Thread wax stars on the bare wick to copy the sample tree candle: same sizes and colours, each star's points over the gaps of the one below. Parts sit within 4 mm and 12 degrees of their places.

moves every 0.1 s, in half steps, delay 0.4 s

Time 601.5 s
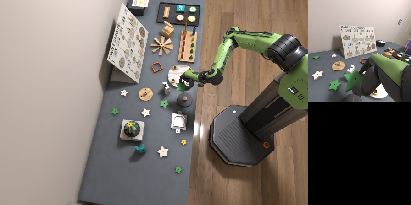C568 R531799400462590478445498584025t515518624i515572625m506545563r490543556e600763454

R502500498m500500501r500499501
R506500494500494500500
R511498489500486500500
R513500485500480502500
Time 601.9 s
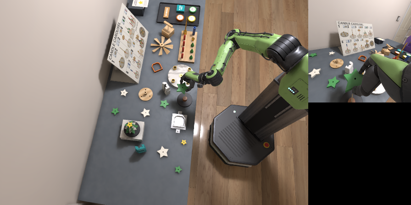C568 R532802401464591478447500585026t515517625i515572626m506545563r490543556e601765453

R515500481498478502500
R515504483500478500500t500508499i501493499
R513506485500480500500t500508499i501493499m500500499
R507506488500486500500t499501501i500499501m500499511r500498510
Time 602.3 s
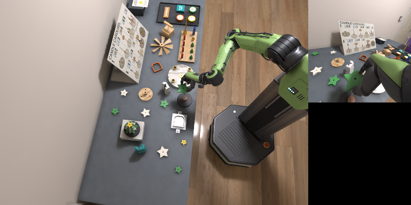C568 R534802399465591476443500582026t516517624i515572626m506545564r490543557e602764454

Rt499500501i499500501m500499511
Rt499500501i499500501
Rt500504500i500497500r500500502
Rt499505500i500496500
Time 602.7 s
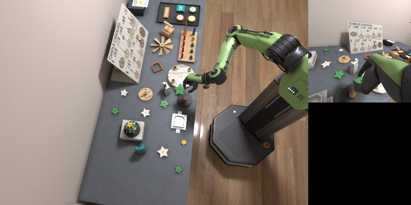C568 R537803396469590471431500573009t516528623i516561624m506545563r490543557e604761457

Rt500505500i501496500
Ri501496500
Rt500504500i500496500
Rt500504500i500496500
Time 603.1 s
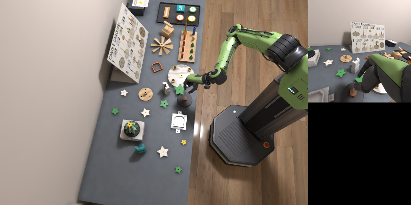C568 R537803395470591470429500571007t515530624i516561625m506544574r490540566e604761458

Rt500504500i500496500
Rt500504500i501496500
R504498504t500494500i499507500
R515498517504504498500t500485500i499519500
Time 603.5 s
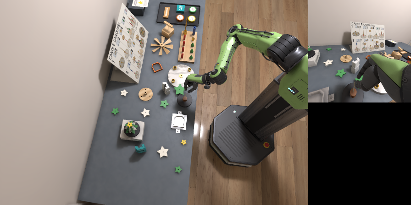C568 R537803395470590470429500571000t515535624i516556625m506544574r490540566e604761458

R520504534508510497500t500477500i499526500
R504524552514514495500t500478500i499523500
R487542567517514493500t500486500
R480552575514508495500
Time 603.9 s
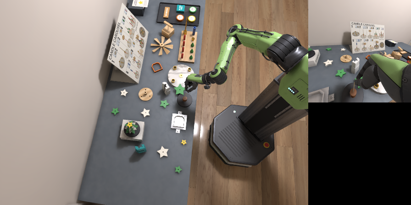C568 R537803395470590470429500571000t515538624i517553626m506544574r490540566e604761458

R479548567512506497500
R471530534508516497500
R466520493505520492500
R471526464501506486500
